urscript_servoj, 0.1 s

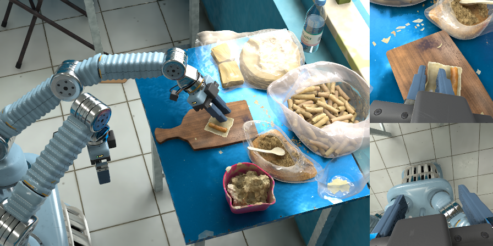R joints -16 5 25 74 -19 113 35, 356 -139 913, 0 0 -100, 0 -100 0, 94. L joints -18 48 4 40 -5 57 -24, 746 2 794, 55 -44 -71, -63 -78 0, 22. Torso joints 211. Camera 322 -993 2286, 17 55 -82, 96 -28 1
servoj([-0.2785, 0.0959, 0.4278, 1.2897, -0.3309, 1.9781, 0.6100]) # right
rq_move(0) # right
servoj([-0.3172, 0.8384, 0.0681, 0.7000, -0.0868, 0.9874, -0.4162]) # left
rq_move(195) # left
set_torso([0.211])

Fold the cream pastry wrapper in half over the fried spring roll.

servoj([-0.3172, 0.8343, 0.0678, 0.7087, -0.0871, 0.9824, -0.4149]) # left
